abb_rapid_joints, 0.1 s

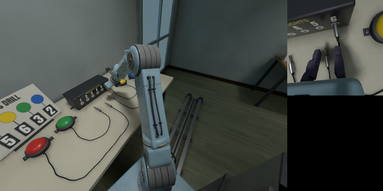R joints 33 30 18 100 27 25 110, 653 -142 82, 60 16 -78, 27 -96 1, 31. Torso joints 361. Base. Camera 2 128 557, 56 -51 -65, -68 -73 0
MoveAbsJ [32.6,30.5,17.9,99.7,27.2,25.5,109.6], vmax, fine, tool0;
g_MoveTo 31.1;
Set_torso [361.2];
Set_base [0.0,0.0,0.0];

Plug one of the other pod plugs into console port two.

MoveAbsJ [37.8,27.4,22.7,108.5,33.2,20.1,105.7], vmax, fine, tool0;
g_MoveTo 31.9;
Set_base [0.1,-0.1,0.0];
